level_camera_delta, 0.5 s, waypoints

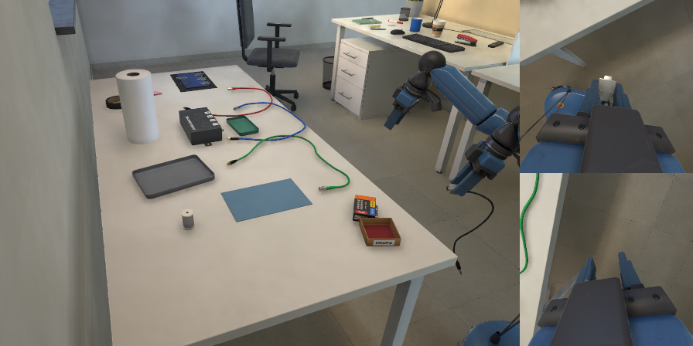R 444 542 1200, -27 93 23, 64 0 77, 44. L 533 578 873, -40 91 10, 26 0 97, 30. Base. Camera 643, 1 53 85, 100 -1 0

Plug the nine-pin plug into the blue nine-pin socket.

R499499498500500500500 L499500498500500500470 B500497505
